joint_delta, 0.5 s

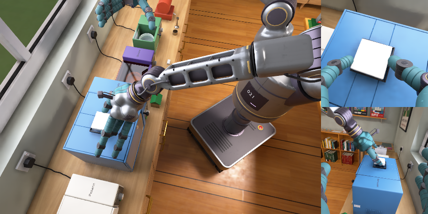R joints 60 31 7 88 64 89 -50, 648 -538 541, 63 77 -7, 77 -63 10, 202, tips 0 -119 232, 37 116 235, 0 116 235, -37 116 235. L joints -22 59 7 75 -60 22 131, 940 -248 354, 58 -29 -76, -46 -89 -1, 78, tips 0 45 231, 37 -165 206, 0 -61 237, -37 -165 206. Torso joints 221. Camera 930 168 1159, -25 -37 -89, -84 54 1

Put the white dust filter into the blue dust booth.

R500501500499500501500500 L488513471502486466528485t500487497i500500500m500517498r500500500
